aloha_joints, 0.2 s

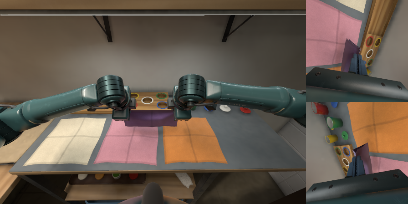R joints 86 35 -84 119 -125 92 172, 481 -95 154, 56 -1 -83, -83 -1 -56, 2. L joints 75 34 -72 120 -131 99 167, 481 104 153, 57 1 -82, 82 1 57, 2. Torso joints 400. Base. Head 0 38. Camera 115 0 481, 79 0 -61, 0 -100 0
[1.307, 0.599, -1.255, 2.101, -2.293, 1.721, 2.908, 0.02, 1.502, 0.605, -1.461, 2.085, -2.180, 1.599, 3.004, 0.02, 0.400, 0.000, 0.000, 0.000, -0.001, 0.662]

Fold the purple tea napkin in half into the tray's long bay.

[1.306, 0.603, -1.254, 2.104, -2.293, 1.719, 2.908, 0.00, 1.503, 0.601, -1.462, 2.084, -2.181, 1.603, 3.007, 0.00, 0.400, 0.000, 0.019, -0.001, 0.000, 0.662]
